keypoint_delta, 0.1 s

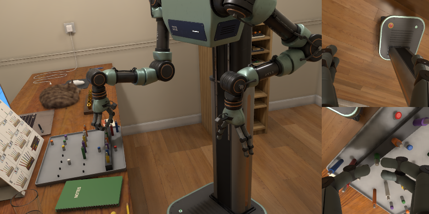R -301 598 1191, 0 100 1, -49 1 -87, 16, tips 0 -17 129, 12 16 130, -12 16 130. L 210 588 957, 0 100 0, -53 0 85, 126, tips 0 75 145, 12 -74 147, -12 -74 147. Base. Camera 1429, -4 40 92, 100 9 0

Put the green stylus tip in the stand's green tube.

R501524500499499499499499499t500500500i500500500m500500500 L500500500 B500500500
